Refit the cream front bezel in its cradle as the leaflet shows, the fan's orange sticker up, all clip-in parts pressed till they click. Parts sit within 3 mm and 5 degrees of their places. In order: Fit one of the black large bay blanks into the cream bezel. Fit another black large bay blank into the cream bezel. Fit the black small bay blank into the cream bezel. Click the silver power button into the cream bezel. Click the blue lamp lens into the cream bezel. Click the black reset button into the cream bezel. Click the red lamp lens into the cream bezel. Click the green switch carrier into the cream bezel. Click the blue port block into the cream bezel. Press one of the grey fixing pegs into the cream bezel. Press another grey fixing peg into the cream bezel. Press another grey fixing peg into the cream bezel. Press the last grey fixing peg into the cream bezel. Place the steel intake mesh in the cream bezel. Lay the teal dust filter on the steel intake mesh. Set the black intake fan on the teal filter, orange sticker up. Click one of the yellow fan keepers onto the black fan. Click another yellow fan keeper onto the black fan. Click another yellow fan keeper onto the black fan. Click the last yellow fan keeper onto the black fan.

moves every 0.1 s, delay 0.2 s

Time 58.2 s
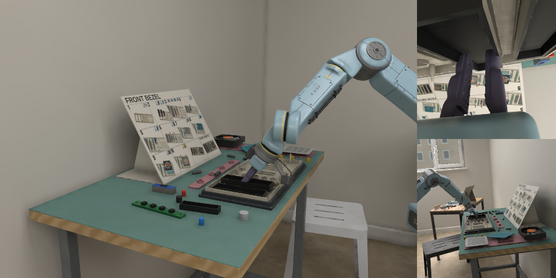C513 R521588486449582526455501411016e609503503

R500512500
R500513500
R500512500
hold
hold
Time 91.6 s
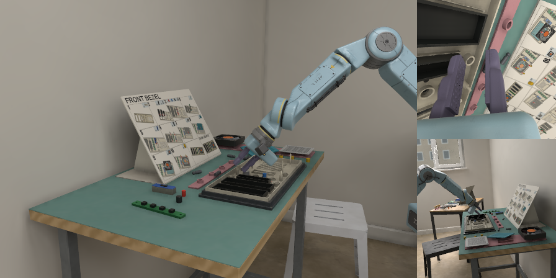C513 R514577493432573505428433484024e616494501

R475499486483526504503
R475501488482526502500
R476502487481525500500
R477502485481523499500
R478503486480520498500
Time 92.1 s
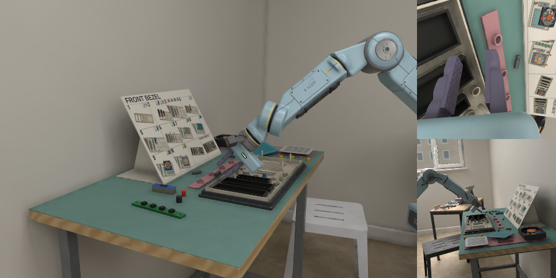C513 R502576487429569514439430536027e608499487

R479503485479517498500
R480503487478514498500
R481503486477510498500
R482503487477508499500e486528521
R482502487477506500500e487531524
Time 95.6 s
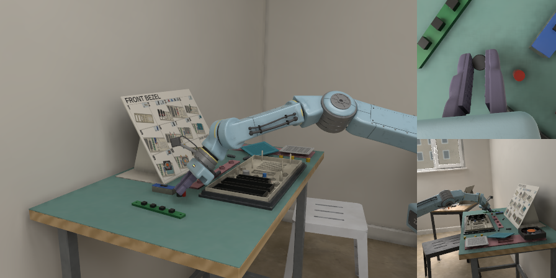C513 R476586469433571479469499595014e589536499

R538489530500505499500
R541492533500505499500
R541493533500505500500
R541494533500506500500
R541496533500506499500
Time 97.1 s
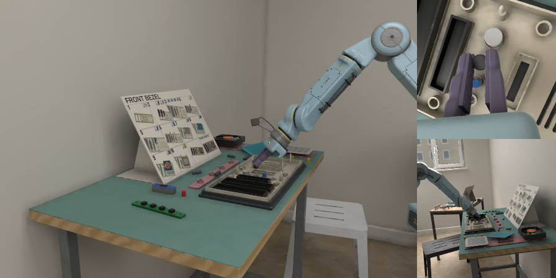C513 R531583513430571496493499600014e626490510

hold
hold
R499504499
R499508499
R499510499
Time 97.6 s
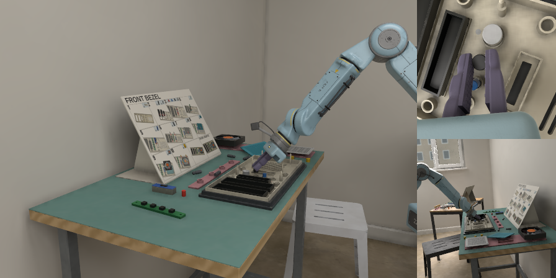C513 R531585513430571496493499600014e624491509

R500509500
hold
R500502500
hold
hold
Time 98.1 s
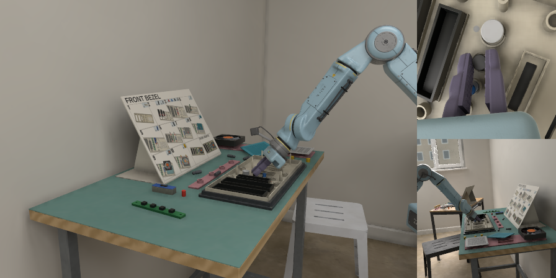C513 R531589512430571496493499600014e621492507

hold
hold
R500501499
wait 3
R500500500500500500510
R500500500500500500507
hold
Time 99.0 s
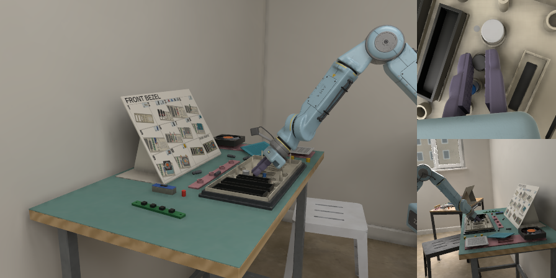C513 R531589512430571496493499600014e621492506

hold
R500499500
R500491500
R498483500
R488482494500499499500
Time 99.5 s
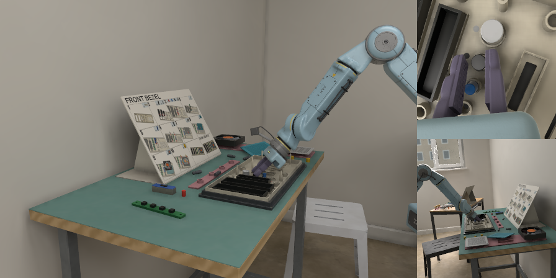C513 R531588512430571496493499600021e622492507

R476487485500497498500
R466494479500495498500e487520521
R462499476500494498503e478527519
R460501474500493497500e474532515
R460500475501493497500e472535509
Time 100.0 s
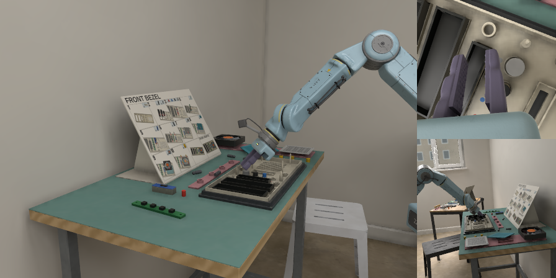C513 R517582504432573492487499599023e618499516

R460500474501494497500
R459499474500494498500
R459498473500493498500
R461498475501494498500
R463498476501494498500
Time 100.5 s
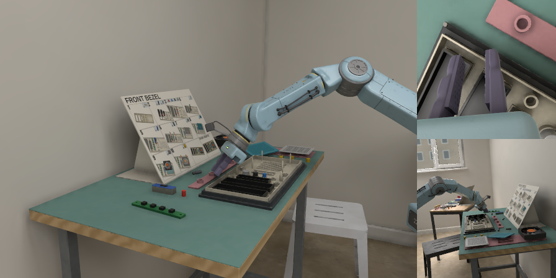C513 R495582490438577484475499597024e602519517

R467497479501495498500e473540475
R477503486501497499500e479533480
R488511493
R495509498500499500500
R498504499
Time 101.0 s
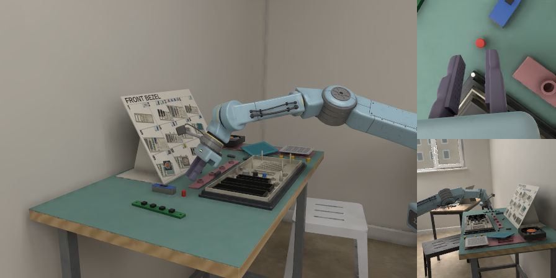C513 R481583481442580481468499595024e591536507

hold
hold
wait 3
R500500501
hold
hold
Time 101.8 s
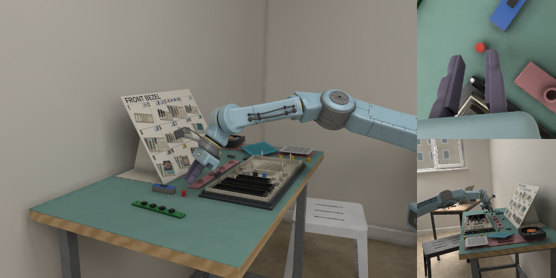C513 R480585480443580481467499594024e589539506

hold
R495505497
R491511495500500501500
R492515495
R495513498500500501493
R498510497
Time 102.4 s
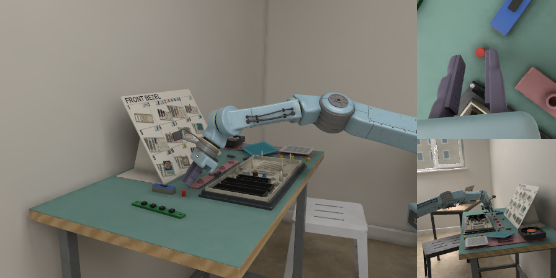C513 R478587479442579481467499594024e588542503

R500508497500500500476
R500504499
hold
hold
R500501500
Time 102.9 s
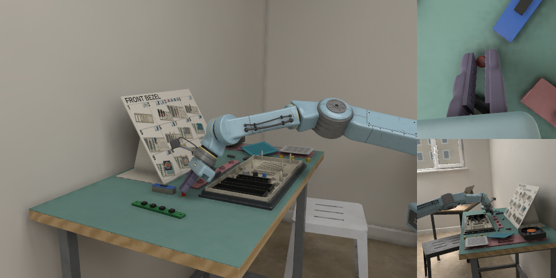C513 R477591478441579481467499594011e587545502

R500493500
R501483501501499499500
R506476502504496498500
R513479505508492496500
R521486509513487495500e507485511
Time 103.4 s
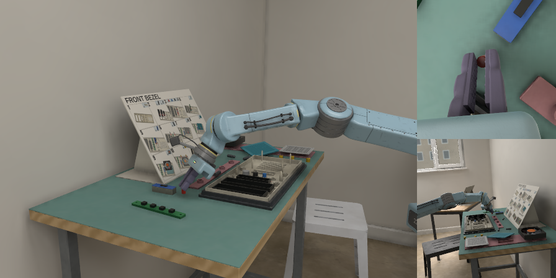C513 R477588478442579481466498594010e587543502

R526491511516484494500e509484515
R528494512519482495500
R529494512519481497500
R534494516518483499500
R540493519517485501500
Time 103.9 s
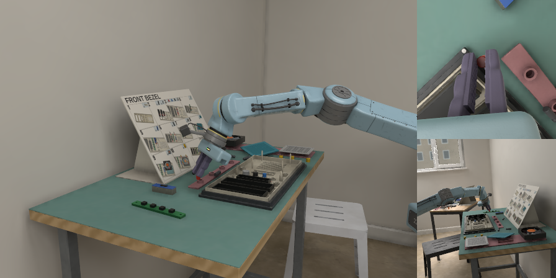C513 R488581483453588489444480580010e591534507

R545493519513490501500
R548495519507496500500
R549498520499506499500
R548500520493515499500
R544501517488520499500e536473516
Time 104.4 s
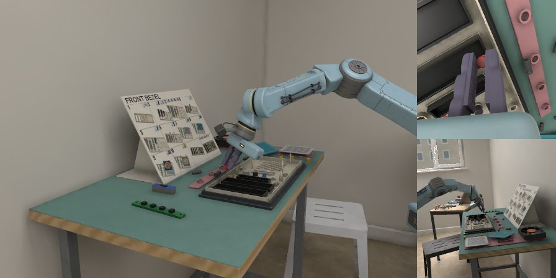C513 R513577493454589503429461558010e612510523

R538501514484523500500
R530502512483524502500
R525502510483523504500
R522502509484522506500
R521502509485521508500
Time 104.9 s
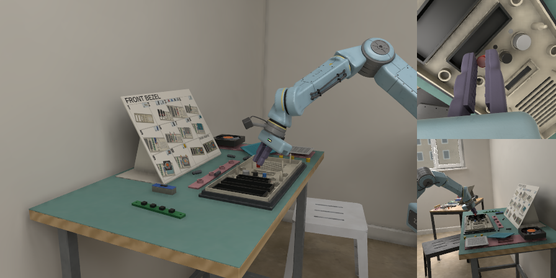C513 R533577501453588499455477586010e626499528

R516504506489516508500
R511507505493511506500
R507509504495509505500e499486471
R507509503496507503500e496490474
R505510501
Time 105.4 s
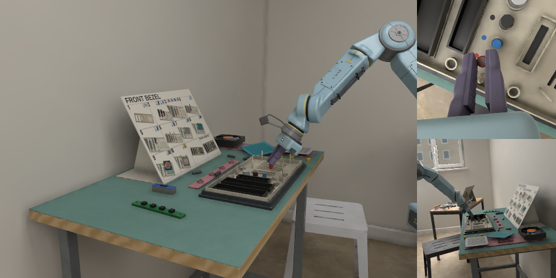C513 R542579505441581497488495599010e635488520

R502512500e495506505
R500512500
R499506500
hold
hold
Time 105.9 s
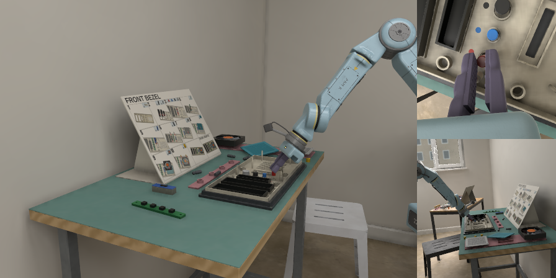C513 R544585506439579498494499600010e633488516

hold
R500504500
R499508499499500500500
R499509500
R500508499
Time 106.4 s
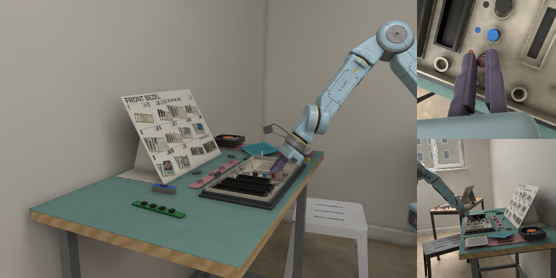C513 R544587505438579497494499600010e633489518

hold
hold
R500502500
R500500500500500500510
R500500500500500500507
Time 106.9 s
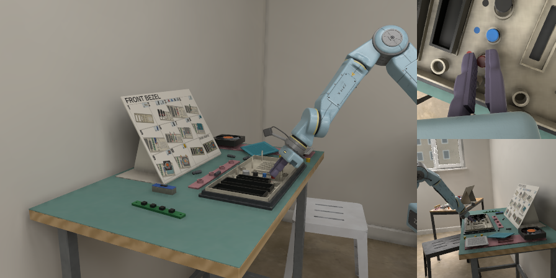C513 R544588505438578497494500600010e632492522

hold
hold
R500498499
R500491500
R498483499
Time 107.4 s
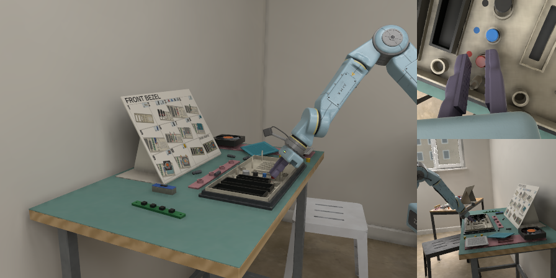C513 R544588505438578497494500600017e632491522

R489484491501498500500e496486466
R480490481500497501497e490501488
R473495475500496501495e485513506
R468498471500496502500e479518507
R463500466500495502497e473520501
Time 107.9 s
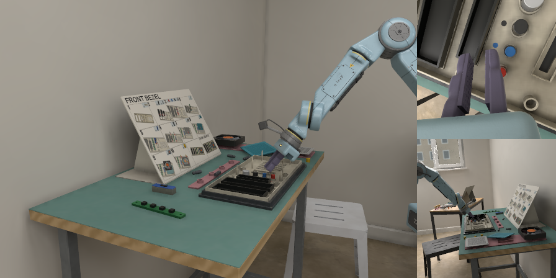C513 R538582500438578495491499600012e631487512

R462500464500495502500e471522497
R462500464500495502500e471523495
R462500464499494503500
R462500464499494503500
R463499464500495502500
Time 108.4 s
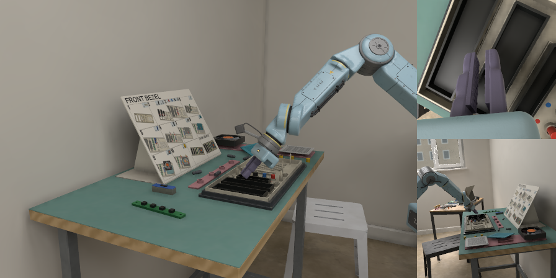C513 R518582481436576489482499598009e616499513

R463500464500495502491
R462500464499494503500
R461500464499495503500
R461500464500495503500
R462499463500494502500
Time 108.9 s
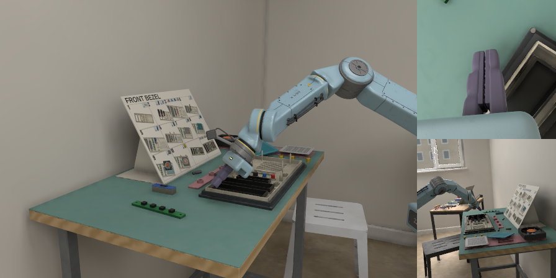C513 R497582462435573481472499596000e600515507

R464499466499495502500
R470502472499496502500
R481510483
R491513493500499502500
R497508498
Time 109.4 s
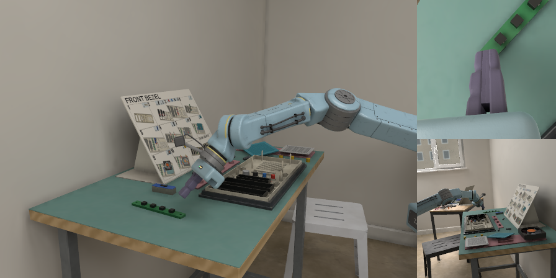C513 R479583444435572475464499593000e587537492

hold
hold
hold
hold
Re501495496
Re502490492
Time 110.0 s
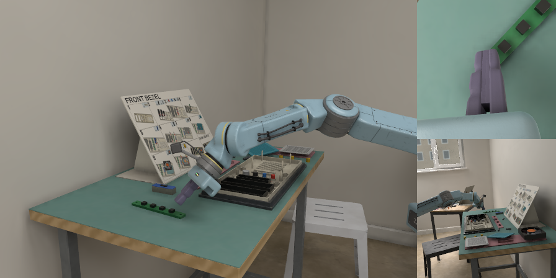C513 R477586443434571475463499593000e585541489

Re502489491
Re502490490
Re502491490
Re502492491
R500500500e502493491
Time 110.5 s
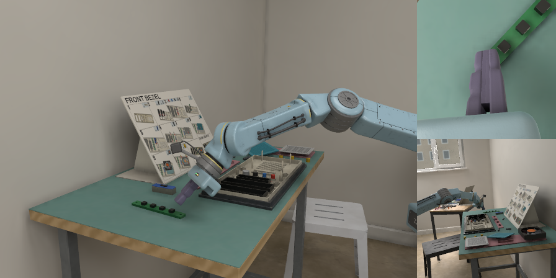C513 R477586443434571475463499593000e586536485

Re502494490
R500500500e502494490
Re501495492
hold
hold
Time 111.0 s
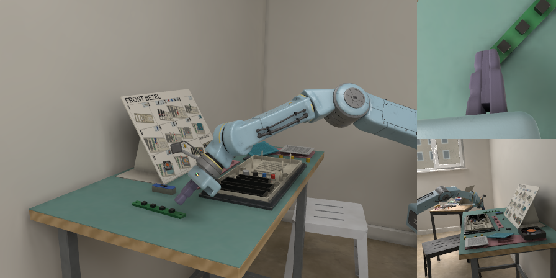C513 R477586443434570474463499593000e587532480

hold
R501509500500500499500
R501517499e497509503
R500517499e495511504
R501512500e498506505
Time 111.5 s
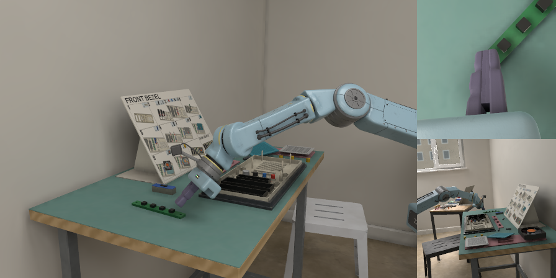C513 R478589443434571475463499593000e587533479

R509506501500499500500e502494510
R519504503500497500500e506484517
R525504505500495499500e509481522
R528504505500495499500e510480522
R530504504500495499500e511480521
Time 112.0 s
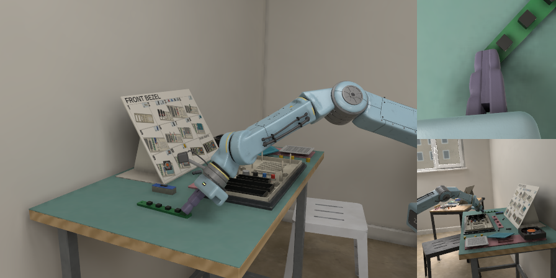C513 R484592444435570472459499591000e589529487

R531504504501495499500e512481519
R529504505501495499500e512482516
R529504505500495498500e512483514
R530504505500495498500
R530504505500495499500
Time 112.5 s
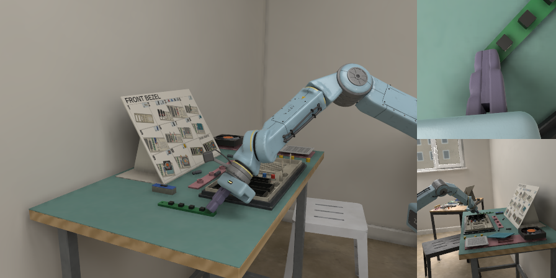C513 R498592446437570467452499588000e594520495

R530504505501495499500
R529503505501495499500
R529503505500495498500
R528502505500495498500
R522497504500496499500
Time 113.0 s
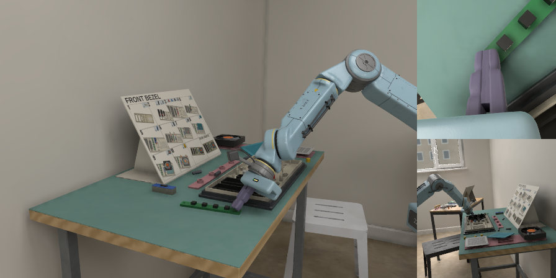C513 R515592449441571461443499582000e603509502

R515490502
R507482501500499500500
R503480501
R500487501
hold
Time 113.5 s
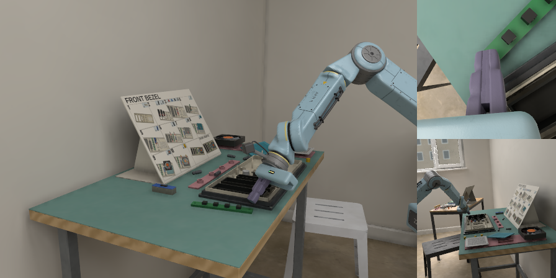C513 R522587450443571458440499580000e608505506

hold
R500500500
R500499500501500500500
R499494500504499500500
R497490501508498501510
R496492501513497503507
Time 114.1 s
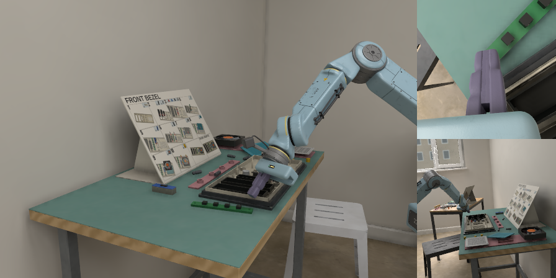C513 R522585450443571459440499580000e609504508

R494496501518496505508
R492498502520495506500
R492497503520495508505
R492497502520493510500
R492496500519490511505
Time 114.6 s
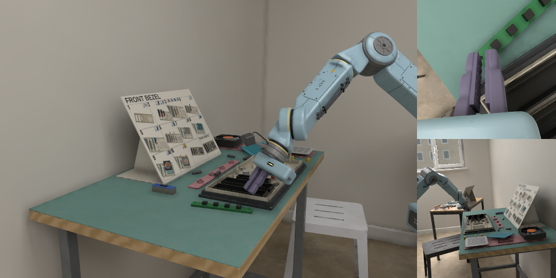C513 R519581451441576475436475573006e610498496

R492496501516488509500
R493496500514487508500
R493498501512487507505e504497464
R494498498511485506500e504499463
R494497500511485506500e502502474
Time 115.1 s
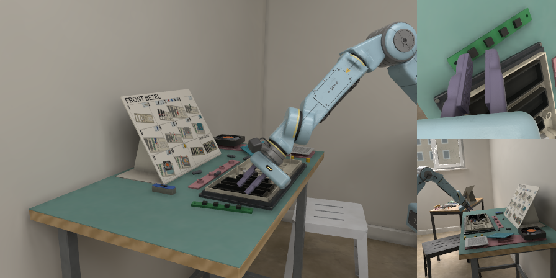C513 R515579452431571487432443546015e613494476

R494498499511484505505e499503489
R493498498512479505500
R491499498514474504504
R492501498514474502500e491509496
R493501498514474499503e492511488
